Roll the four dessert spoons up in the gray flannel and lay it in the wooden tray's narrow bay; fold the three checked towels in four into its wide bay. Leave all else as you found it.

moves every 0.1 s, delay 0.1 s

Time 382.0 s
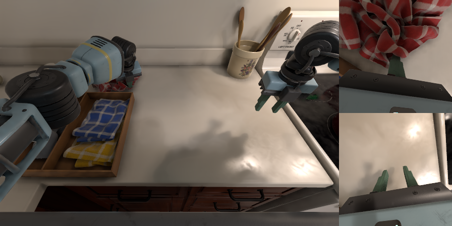C549 R576588333502600508599500484041e628536273 L448614395487596526591501542000e436552307 E500549

hold
hold
L500503500
hold
hold
L500504500
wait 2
L503504500
L508504499500501500500
L515504497500503500500
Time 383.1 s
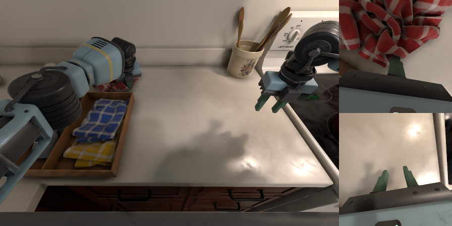C549 R576588333502600508599500484041e628536273 L448614395487596526590501543000e437552307 E500549

L521504496501504500500
L525504496501504500500
L526503495500504500500
L527503495500504500500
L526503495501504500500
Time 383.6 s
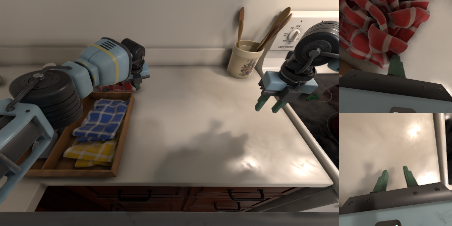C549 R576588333502600508599500484041e628536273 L460614393489595529593500536000e439551307 E500549

L525504495501505500500
L525504494500505500500
L526503492500504500500
L525504492500504500500
L524504491500505500500
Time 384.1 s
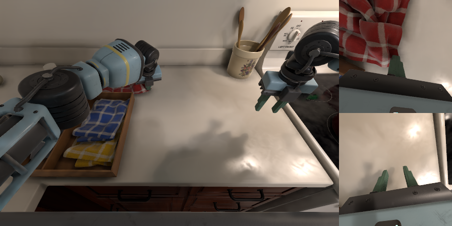C549 R576588333502600508599500484041e628536273 L472614391490595531596500529000e441551307 E500549

L524503490500505500500
L524503489500505500500
L524503488500505500500
L523503488500505500500
L523503487500505500500
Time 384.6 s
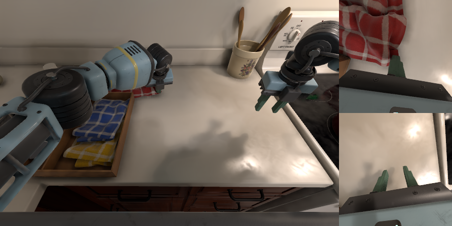C549 R576588333502600508599500484041e628536273 L484614385493594532598500521000e444551306 E500549

L523503486499505500500
L523503486499505500500
L522503485499505499500
L521503485499505499500
L521503485499504500500
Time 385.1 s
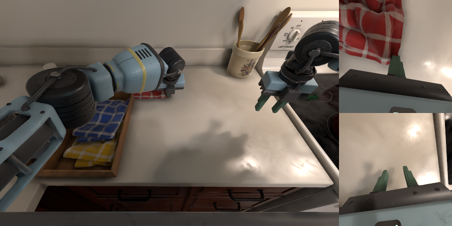C549 R576588333502600508599500484041e628536273 L496614378496595532599500512000e446550306 E500549

L522503484499504500500
L521504483499505500500
L520504483499505500500
L520504483499504500500
L520504482498504500500
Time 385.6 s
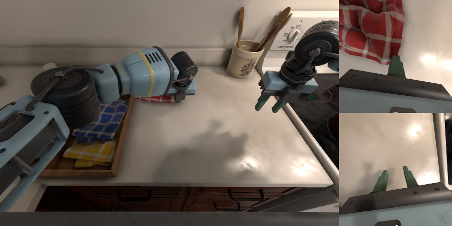C549 R576588333502600508599500484041e628536273 L507614370499595532600500503000e449550306 E500549

L520504481498504500500
L520504481498504500500
L519504482498504500500
L519504481498504500500
L517504483498504500500
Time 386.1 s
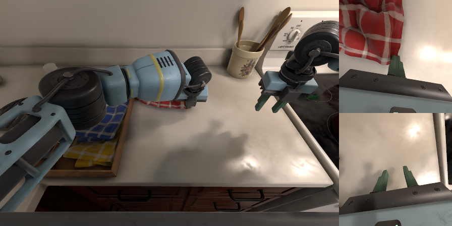C549 R576588333502600508599500484041e628536273 L518614361501596530600500496000e453549305 E500549

L513504487
L509504491499502500500
L505503495
hold
hold
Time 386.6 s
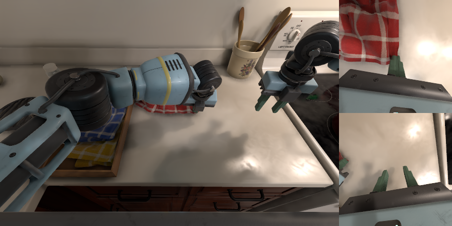C549 R576588333502600508599500484041e628536273 L524614355502596528600500492000e456549304 E500549

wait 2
L501504499
L504504496
L507504493
L512504490
L515504489
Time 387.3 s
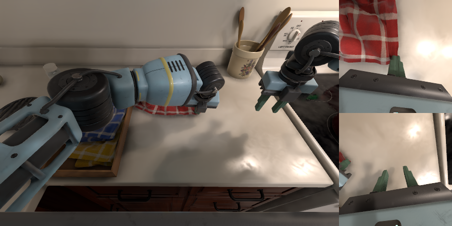C549 R576588333502600508599500484041e628536273 L527614353502596528600500492000e458549304 E500549

L516504488499500500500
L515504488
L513504489
L509504492
hold
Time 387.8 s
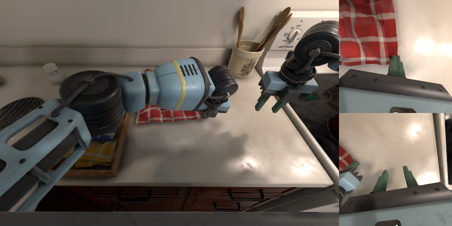C549 R576588333502600508599500484041e628536273 L533614348503596528600500492000e462550302 E500549

L502504498
hold
hold
L500494499499500501510
R499500500 L499484498499500501512
R497500500 L494474499
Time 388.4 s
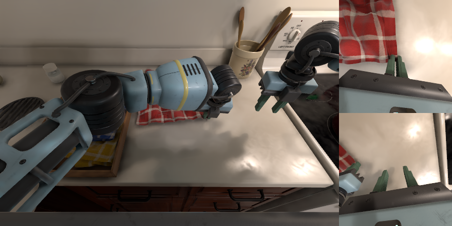C549 R576588333502600508599500484041e628536273 L534611347502596527600501492012e463548302 E500549

R494501500 L487470499500500500506
R491501501500499500500 L476474499499500500500
R490502502 L465480499498500500506
R490502502500499500500 L461483500
R489502502500499500500 L461484500499500501504
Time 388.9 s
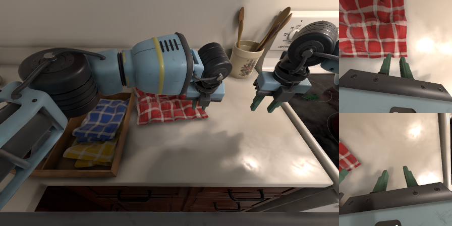C549 R571589334502600508599500485041e626536275 L519597346502597526600500492024e446539306 E500549

R488503502500499500500e493496508 L461485499498500501500
R487503502500498500500 L461487500498500500504
R484503502 L459490502498500500500
R481504503500499500500 L459493502498500500500
R479506503500498500500 L459497502497500500500
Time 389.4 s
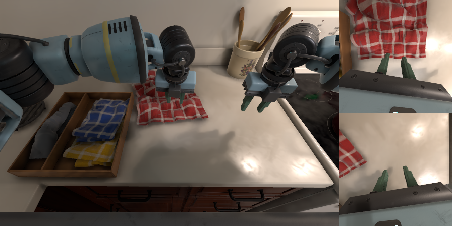C549 R563590335501600508599500488041e621535281 L497591347502597523600500492032e425535306 E500549

R477507503 L459498503497500501505
R476507504500499500500 L458499504
R476506504500498500500 L458499504498500500500
R475506503 L458499503498500500500
R477506503500499500500 L460499503498500501503
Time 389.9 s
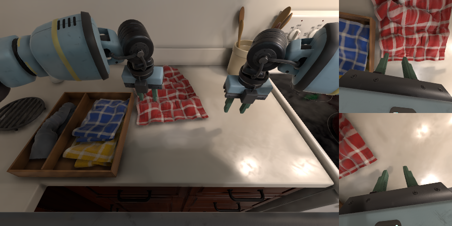C549 R549594337501600508600500491041e612536289 L474590348502598519600500491037e406536301 E500549

R482506503500499500500 L467500503498500501500
R487504502 L477500502
R493502501 L489500501499500500500
hold
hold
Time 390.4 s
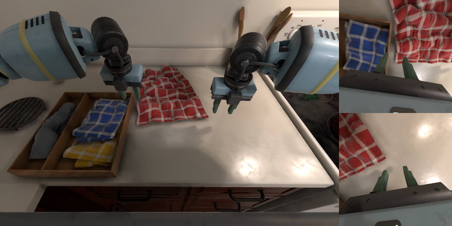C549 R543595338501600508600500492041e608537292 L463589349501599517600500491040e398536298 E500549

hold
hold
R496503503499497500500 L503505496498498500500
R490507506498495500500 L507511492497496500500
R485511510497493500500e483502511 L511518489495493500500
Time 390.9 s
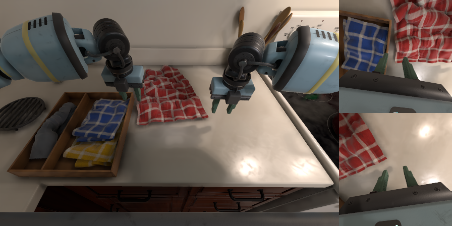C549 R541597339501600507600500496041e606538294 L465592347501599514600500494040e399537299 E500549

R481513512497491500500 L514521486493491500500
R479513513497490500500 L515523485492491500500
R480514513497490500500 L515523485493492500500
R484511511497492500500 L512518487494493500500
R488508507498494500500 L508513491496495500500
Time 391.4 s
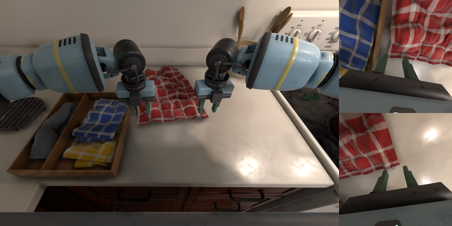C549 R532603345500600501599500512041e595540299 L472603340499600502600500509040e405542301 E500549

R494503504 L504507495498498500500
R498501501500499500500
hold
hold
hold
R500504500 L500503501
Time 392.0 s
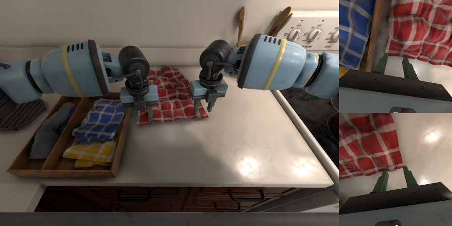C549 R529605347500600500599500516041e591542301 L473605338499600499599501512040e407544302 E500549

R500507500 L500507500
R500511500 L500511500
R500514500 L500513500
R500515500 L501515500e501504500
R500514501 L501515500
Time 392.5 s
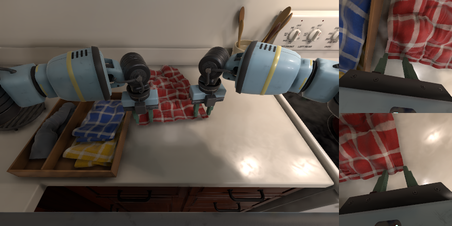C549 R529610346500600500599500516041e591544301 L473610338499600499599501512040e407547302 E500549

R500511500 L500511500
R500508500 L500508500
R500504500500500500497 L500504501
R500502500500500500509
hold
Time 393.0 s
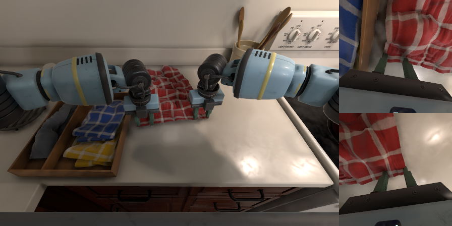C549 R529615347500600500599500516040e590547302 L474615339500600500599500512040e407549303 E500549

L499503500
hold
hold
hold
R501502500
hold
hold
R500503500
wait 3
L499503500499499500500
L499503500500499499500
L499503500500500499500
hold
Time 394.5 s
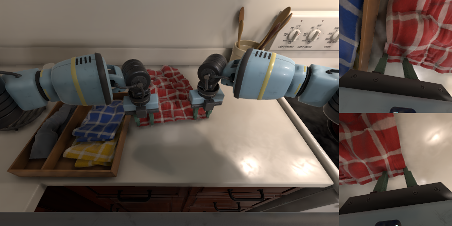C549 R529615347500600500599500516040e590547302 L473614339501600500599499513040e406549302 E500549

hold
hold
R500503500500500500496 L500503500499500500496
L501504500
R499503500500500500496 L502504500500500500496
R498503500 L502503500
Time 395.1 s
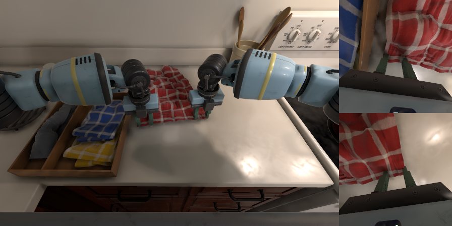C549 R529615347500600501599500516033e590547302 L474614339501600500599499512032e407549302 E500549

R498503500499500499496 L502503500500500500496
R498503500 L502503501
R498503500500500500496 L502503501499500500496
R498503499 L502504500
R498503499500500500496 L502503500500500500496
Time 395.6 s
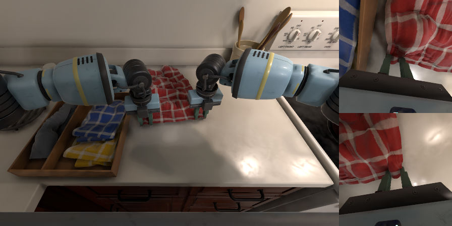C549 R528615347500600500599500516025e590547302 L475614339500600500599500513024e408549303 E500549

L502503500
R498503500499500500496 L502504500500500499496
R498503500 L503503500
R498503499500499500496 L502503500499500500496
R498503499 L503504500
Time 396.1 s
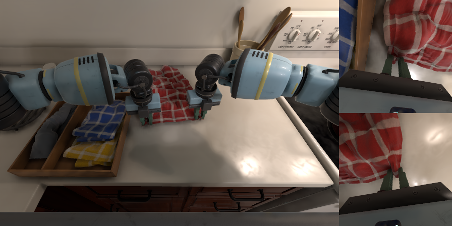C549 R527615347500600500599500516013e589547302 L476614339501600500599499513013e409549303 E500549

R498503500499500500497 L502504500500501500496
R498503500 L502503500
R498503499500500500497 L502503500499500500497
R498503499 L502504500
R498503499500500499495 L502504500
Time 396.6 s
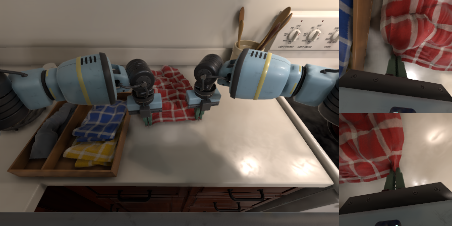C549 R526615346500600500599500516004e588547302 L477614339501600500599499512003e410549303 E500549

L502503500
R498503500499500500500
L501504500
hold
hold
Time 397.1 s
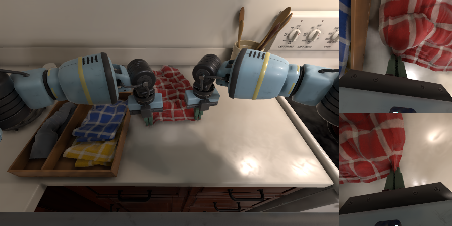C549 R525615346500600500599500516002e587547303 L477614339501600500599499513003e410549303 E500549

R501497499501501500500 L501497503502501500500
R502490498503503501500 L502490507504502500500
R504479499506505501500 L503479512506503501500
R505472499508506501500 L503473514508504501500
R506472501510505501500 L504473513510503501500
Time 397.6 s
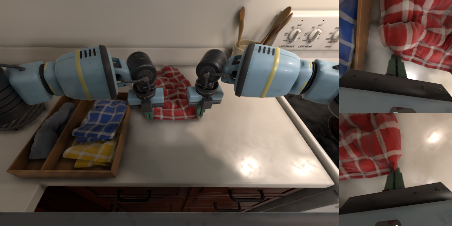C549 R527606346499600509600500509002e592542301 L478606344500600509600499508003e411544303 E500549

R506474506513504501500 L504474511513502501500
R505475509514502500500 L505474510514502501500
R505475509514502500500 L505475510514502501500
R505475509514502501500 L505475509515502501500
R506475509514502501500 L505475509515502500500
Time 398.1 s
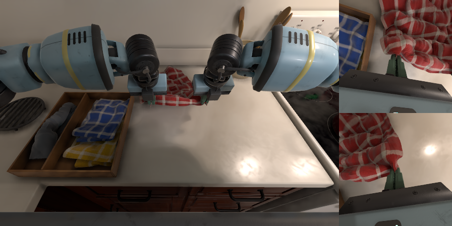C549 R530592350499594534600500504002e600535297 L481592349499594534600500504003e410536303 E500549

R506474509515502500500 L505474509514502500500
R505473510515502500500 L504473510514501500500
R505473511514501500500 L504473510514501501500
R505473511514501500500 L504473511514501501500
R504471512514501501500e505487494 L504471512514501500500
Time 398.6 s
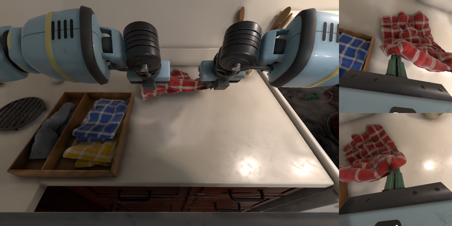C549 R533576355499581559600500501002e604530293 L483576355499581559600500501003e410529302 E500549

R503470512513501500500e504488495 L503470512514501500500
R503469513513501500500e503491496 L503469513514501500500
R502469514513501500500 L503469514513500500500
R502467515513500500500 L502467515513500500500
R502466515514500500500 L502467515513500500500
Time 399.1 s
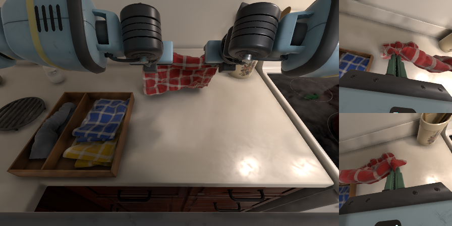C549 R534561362500566576600500500002e606525291 L485561362500565576600500500003e411523301 E500549

R502467515514500500500 L502467515513500500500
R501467515513500500500 L502467515513500500500
R502466515513500500500 L501466515514500500500
R502466514513500500500 L501466514514500500500
R502466514513500500500 L502466514513500500500
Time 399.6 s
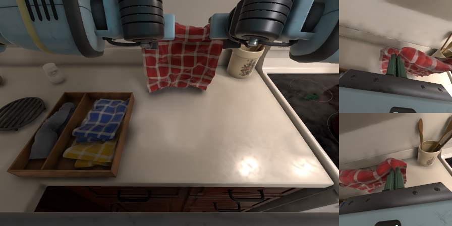C549 R535542370500544590600500501002e606522290 L486542370500544590600500500003e412518300 E500549

R501467514513500500500 L502467514513500500500
R501474511511501500500 L501474511510500500500
R501481508508500500500 L501481508507500500500
R500490504504500500500 L501490504504500500500
hold
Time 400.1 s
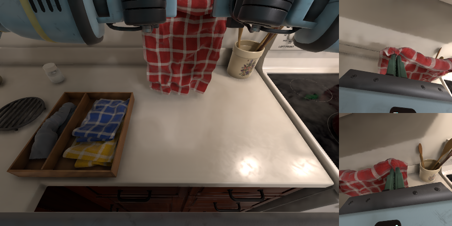C549 R536527376500526596600500501002e605520290 L487527376499526596600500501003e414514299 E500549

hold
hold
hold
hold
hold
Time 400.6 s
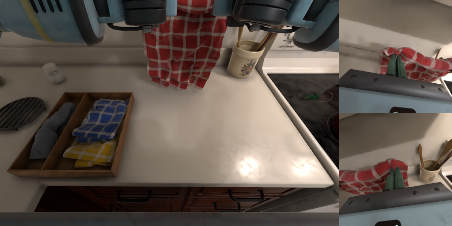C549 R536527376500526597600500500002e605520290 L487527376500526597600500500003e414514299 E500549

hold
hold
R501507498499500500500 L500507498499500500500
R502514495497500500500 L501514495497500500500
R502519489493500500500e505501497 L501519489493500500500
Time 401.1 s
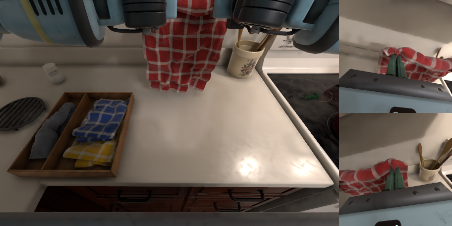C549 R536530375500528596600500500002e606521290 L487530375499528596600500501003e414515299 E500549

R501520483490500500500e505498496 L501520483490500500500
R501519478488500500500e505496495 L500519478488500500500e496497498
R500520475487501500500 L500519475487500500500
R500519475488501500500 L500518475488500500500
R500522477488500500500 L500523477488500500500
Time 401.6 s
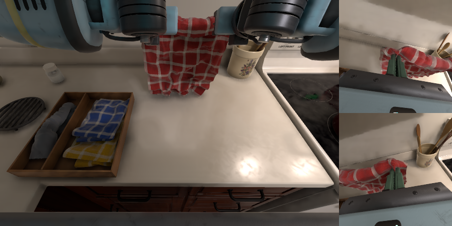C549 R536541363500548588600500500002e608520288 L487541363500548588600500500003e412515299 E500549

R500524478488500500500 L500524478489500500500
R500524478489500500500 L500524478489500501500
R500524478489500500500 L500524478489500501500
R500524478489500500500 L500524478489500500500
R500524478489500500500 L499524478489500500500
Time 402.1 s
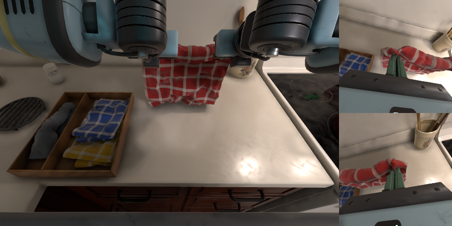C549 R536555351499566576600500501002e610522287 L487555350500566576600500500003e411518299 E500549

R500524477489500500500 L500524477489500500500
R501524477489501500500 L500524477489500500500
R501524477489501500500 L500524477489500500500
R500524478489500499500e502503500 L500523478489500500500
R500523477489500499500e502503500 L500524478489500500500
